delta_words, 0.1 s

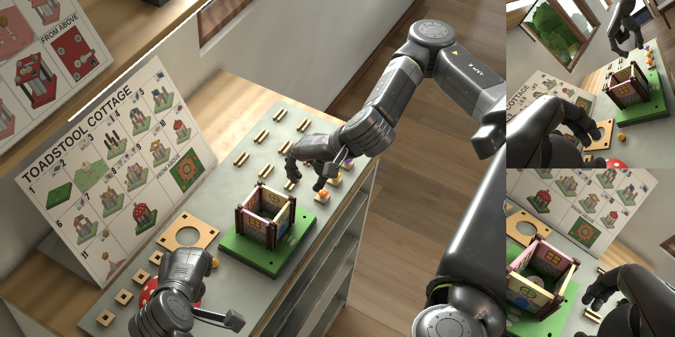R 107 1013 836, -3 100 -2, -82 -2 57, 33, tips 15 23 124, 24 71 126, 6 70 125, -10 40 66, -21 39 60. L -97 971 573, 4 95 31, -12 31 -94, 20, tips 15 -29 124, 24 -64 125, 6 -65 125, -10 -41 66, -21 -39 60. Base. Camera 2014, 0 76 65, 100 0 0

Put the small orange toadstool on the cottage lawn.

R right 31 down 31 away 34 tipnear 1 cw 1 open 1t500500500i500500500m500500500r500500500l500500500 L right 0 open 1t500500500i500500500m500500500r500500500l500500499 B500500500
